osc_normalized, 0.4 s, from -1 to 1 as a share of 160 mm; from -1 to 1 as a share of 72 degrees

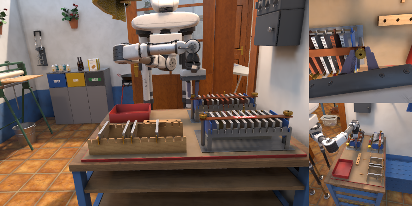R 618 119 140, 1 0 -100, 18 -98 0, 25. Base. Camera 1578 -3 391, -96 -6 -29, -5 100 -5

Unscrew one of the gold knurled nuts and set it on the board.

[0.000, 0.001, 0.008, -0.004, 0.004, 0.704, 1.00, 0.000, 0.000, 0.000]
